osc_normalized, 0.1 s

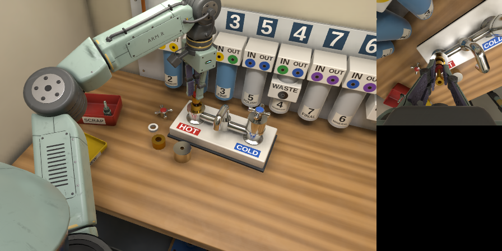R 780 1 147, 0 1 -100, -61 -79 0, 16. Camera 154 -194 689, 65 23 -72, 34 -94 1

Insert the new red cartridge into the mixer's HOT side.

[0.000, 0.000, -0.020, -0.009, -0.010, 0.077, 1.00]
